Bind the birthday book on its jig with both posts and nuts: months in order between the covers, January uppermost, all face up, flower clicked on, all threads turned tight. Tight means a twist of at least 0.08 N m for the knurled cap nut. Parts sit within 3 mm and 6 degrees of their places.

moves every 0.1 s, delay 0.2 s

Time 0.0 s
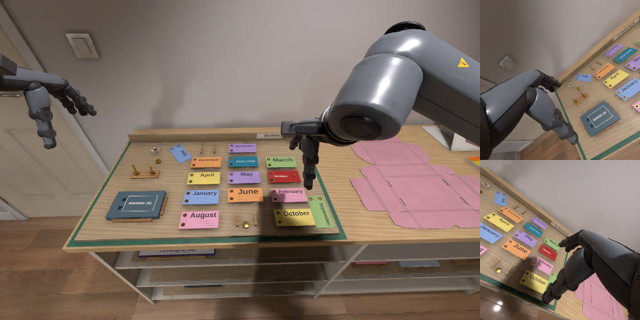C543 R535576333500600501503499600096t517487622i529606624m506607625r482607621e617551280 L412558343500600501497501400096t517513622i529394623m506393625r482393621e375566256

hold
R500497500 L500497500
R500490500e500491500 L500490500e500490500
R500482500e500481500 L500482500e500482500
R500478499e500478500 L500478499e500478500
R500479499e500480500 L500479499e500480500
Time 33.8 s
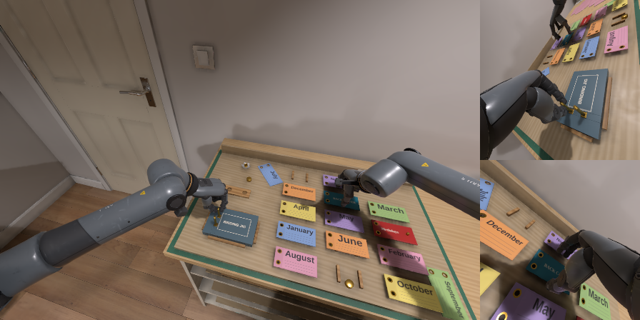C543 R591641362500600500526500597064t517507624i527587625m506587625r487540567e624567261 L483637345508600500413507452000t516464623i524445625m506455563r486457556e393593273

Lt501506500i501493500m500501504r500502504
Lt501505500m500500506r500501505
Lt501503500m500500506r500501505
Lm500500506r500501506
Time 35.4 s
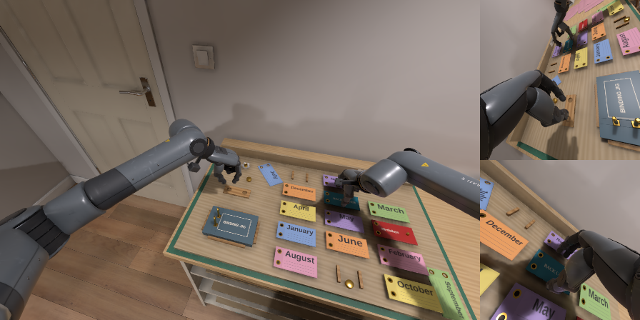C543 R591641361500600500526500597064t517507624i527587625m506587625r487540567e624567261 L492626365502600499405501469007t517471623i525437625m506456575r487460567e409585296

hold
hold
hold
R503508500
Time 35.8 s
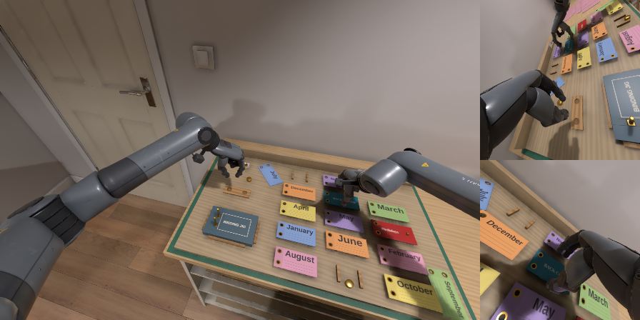C543 R591641362500600500526500597064t517507624i527587625m506587625r487540567e624567261 L494624371500600500403500475007t517471623i525437625m506456575r487460567e413584299

R505515499
R504518499
R501515500
R500510499
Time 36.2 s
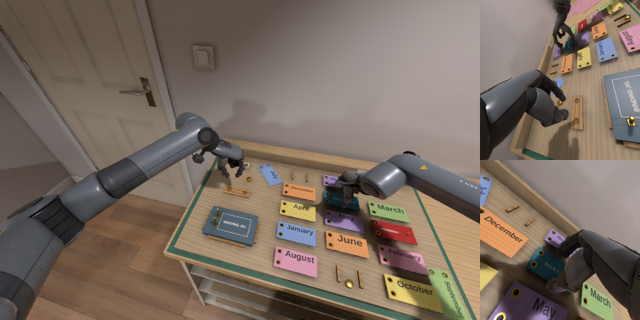C543 R592644361500600500526500597064t517507624i527587625m506587625r487540567e624568261 L494624371500600500403500475007t517471623i525437625m506456575r487460567e413584299

hold
hold
R500500500t500502500i500498500m500497500
Rt500507500i499492500m500491500
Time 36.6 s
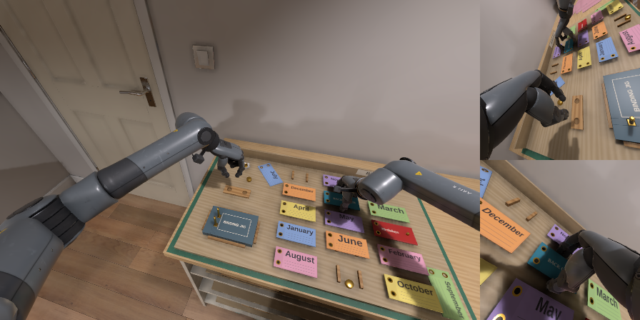C543 R593649361500600500526500597064t517507624i527587625m506587625r487540567e623570261 L494624371500600500403500474007t517471623i525437625m506456575r487460567e413584299

Rt500511500i499489500m500488500
Rt500500499i500498500m500497500
Rt500503500r500500499
Rt501508499i500500499m500499499r500500497
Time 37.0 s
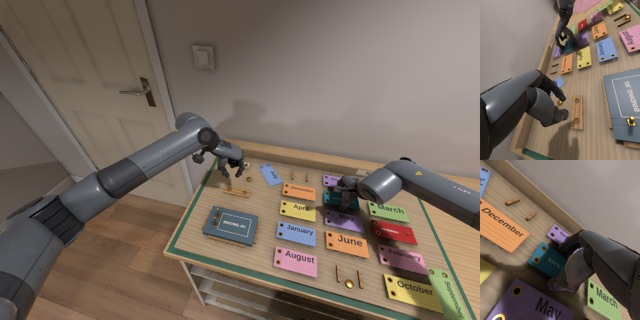C543 R593649361501600500526500597055t517510624i527582625m506582625r487540567e623570261 L494625371500600500403500474007t517471623i525437625m506456575r487460567e413584299

Rt501511499i500497499m500497499
Ri500496500r500500497
R500499500t500510499i499493500m500493499r500500497
R500493500r500500497
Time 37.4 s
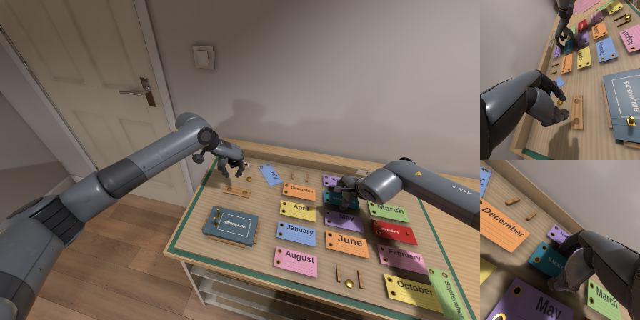C543 R592649361500600500526500597054t517512623i527583624m506583624r487540565e623570261 L494624371500600500403500474007t517471623i525437625m506456575r487460567e413584299

R499485499r500500497
R491479497t501511499r500500497
R481477494
R467482490r500501497
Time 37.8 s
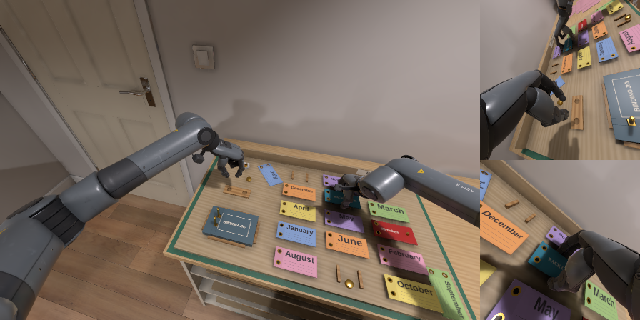C543 R592646361500600500526500597053t517512623i527582625m506582624r487540561e624569261 L494625371500600500403500474007t517471623i525437625m506456575r487460567e413584299

R455489487
R449493485
R449492485
R448493484r500501499e489518515
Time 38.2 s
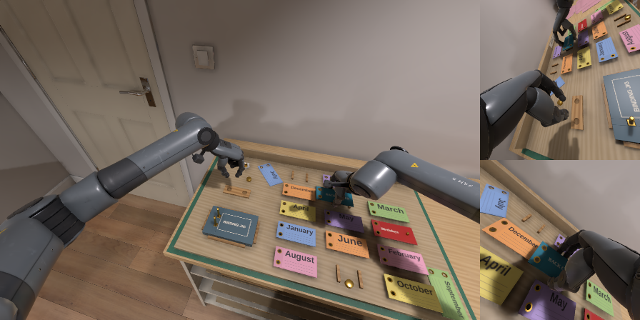C543 R579639357500600500526500597053t517512623i527582625m506582624r487541558e623567262 L494624371500600500403500474007t517471623i525437625m506456575r487460567e413584299

R448493484
R448493484
R449493484
R448493485
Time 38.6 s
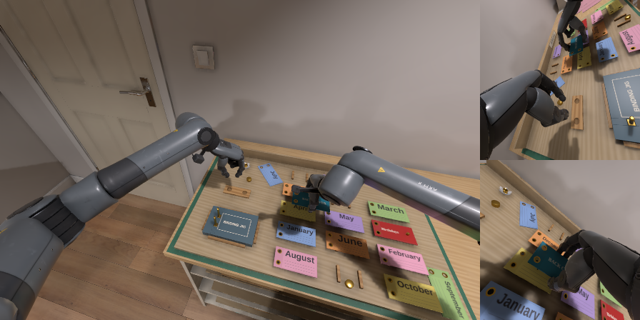C543 R556635350500600500526500597053t517512623i527582625m506582624r487542557e619574269 L494624371500600500403500474007t517471623i525437625m506456575r487460567e413584299

R448493485
R448493485e469519526
R448492484499500501500e466511529
R447493484e464496536
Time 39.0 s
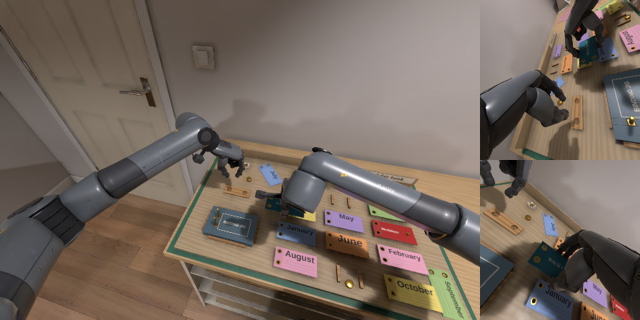C543 R533632344500600500526499597053t517512623i527582625m506582624r487542557e609581280 L494625371500600500403500474007t517471623i525437625m506456575r487460567e413584299

R448493486e460483540
R448495492e457479538
R451497498e455478533
R463501502e464480524
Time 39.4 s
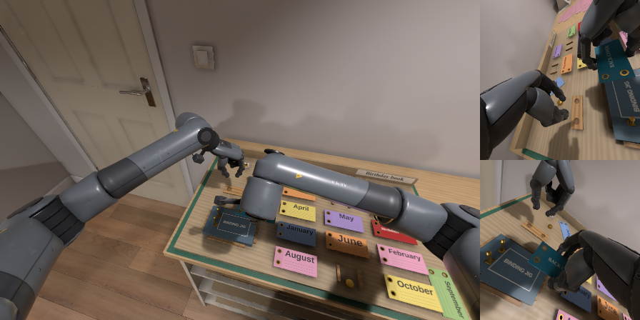C543 R510629337500600500526500597053t517512623i527582625m506582624r487542557e593581295 L494624371500600500403500474007t517471623i525437625m506456575r487460567e413584299

R477504503e476485514
R489507502e487491507
R497508501e495494503
R500505500
